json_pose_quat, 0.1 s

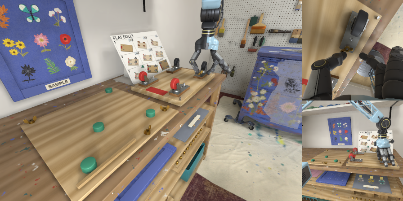R 466 -507 76, -1 -1 -100, -98 -19 1, 37, tips 0 -30 176, 30 116 164, 0 30 178, -30 124 157. Base. Camera 357 305 321, 42 -77 -48, -89 -46 -4
{"arm": {"position": [0.466, -0.507, 0.076], "rotation": [0.005, 0.771, -0.637, 0.000], "gripper": 0.037, "thumb": [0.000, -0.030, 0.176], "index": [0.030, 0.116, 0.164], "middle": [0.000, 0.030, 0.178], "ring": [-0.030, 0.124, 0.157]}, "base": [0.000, 0.000, 0.000]}

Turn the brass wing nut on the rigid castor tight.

{"arm": {"position": [0.476, -0.526, 0.075], "rotation": [0.004, 0.771, -0.637, 0.001], "gripper": 0.041, "thumb": [0.000, -0.033, 0.176], "index": [0.030, 0.121, 0.160], "middle": [0.000, 0.031, 0.178]}}
